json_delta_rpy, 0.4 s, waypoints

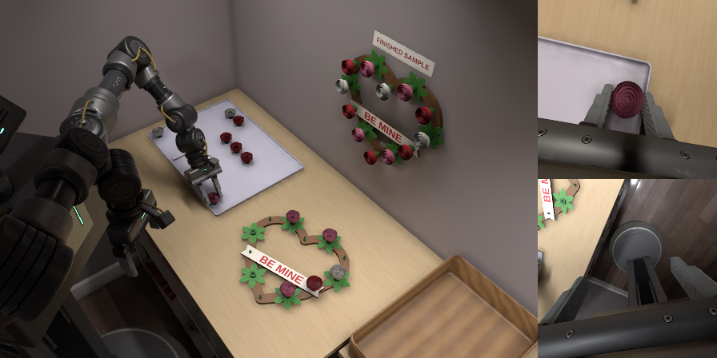R 316 21 418, 0 0 -100, 0 -100 0, 110. L 275 495 33, 37 -33 -87, -66 -75 0, 39. Base. Camera 700 -454 1190, -16 67 -72, 98 22 -2

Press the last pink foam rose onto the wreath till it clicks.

{"right": {"position": {"x": 0.3, "y": 0.0, "z": 0.0}}, "left": {"position": {"x": 13.5, "y": -1.7, "z": 45.2}, "rotation": {"roll": 1.6, "pitch": 1.9, "yaw": 0.0}, "grip": 0.33}}
